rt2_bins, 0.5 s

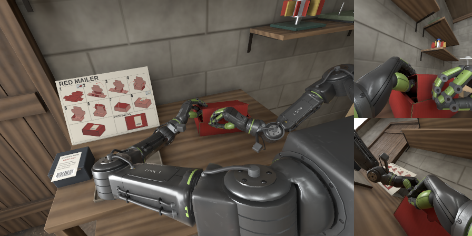R 464 91 935, 61 59 -53, 38 37 85, 0, tips 14 39 124, 21 49 125, 4 49 125, -13 51 122, -27 52 109. L 547 90 957, 13 -95 -28, -67 12 -73, 1, tips 8 -44 121, 22 -57 125, 4 -64 128, -12 -69 121, -27 -55 109. Base. Camera -64 351 1379, 80 -17 -57, -26 -96 -8

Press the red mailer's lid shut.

0 125 123 157 115 142 128 255 128 128 128 128 128 128 128 128 128 128 128 128 128 128 128 128 128 128 128 128 128 255 128 128 128 128 128 128 128 128 128 128 128 128 128 128 128 128 128 128
